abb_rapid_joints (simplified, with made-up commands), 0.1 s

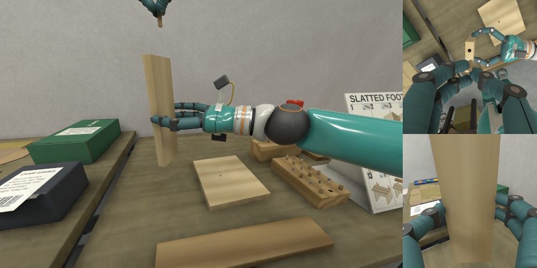R joints 50 37 -49 94 133 -18 11, 516 73 986, 31 95 0, 95 -31 0, 63, tips 0 -41 145, 12 39 146, -12 39 146. L joints 128 42 -90 66 -63 98 -58, 522 80 1186, 4 5 -100, -32 -95 -6, 0, tips 0 8 145, 12 -9 146, -12 -3 145. Torso joints 477. Base. Head 0 22. Camera 201 0 1067, 93 0 -38, 0 -100 0
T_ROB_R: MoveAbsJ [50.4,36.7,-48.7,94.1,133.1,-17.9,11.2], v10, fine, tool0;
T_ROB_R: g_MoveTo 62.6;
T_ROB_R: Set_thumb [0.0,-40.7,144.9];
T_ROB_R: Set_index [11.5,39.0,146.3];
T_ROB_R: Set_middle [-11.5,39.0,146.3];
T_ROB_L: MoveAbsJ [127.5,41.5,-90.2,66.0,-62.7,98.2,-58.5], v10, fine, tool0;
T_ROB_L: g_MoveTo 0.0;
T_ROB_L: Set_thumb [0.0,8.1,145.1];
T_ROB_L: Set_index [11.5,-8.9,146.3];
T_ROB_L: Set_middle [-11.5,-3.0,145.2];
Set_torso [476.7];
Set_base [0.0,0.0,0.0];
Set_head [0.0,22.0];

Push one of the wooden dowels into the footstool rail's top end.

T_ROB_R: MoveAbsJ [45.9,32.3,-46.3,88.7,134.4,-22.0,3.4], v300, fine, tool0;
T_ROB_R: g_MoveTo 48.0;
T_ROB_R: Set_thumb [0.0,8.9,123.1];
T_ROB_R: Set_index [11.5,-5.0,131.4];
T_ROB_R: Set_middle [-11.5,-5.0,131.4];
T_ROB_L: MoveAbsJ [124.1,42.9,-92.2,71.7,-63.4,92.3,-56.5], v300, fine, tool0;
T_ROB_L: Set_thumb [0.0,4.0,143.4];
T_ROB_L: Set_index [11.5,-2.3,144.4];
T_ROB_L: Set_middle [-11.5,-2.9,145.1];
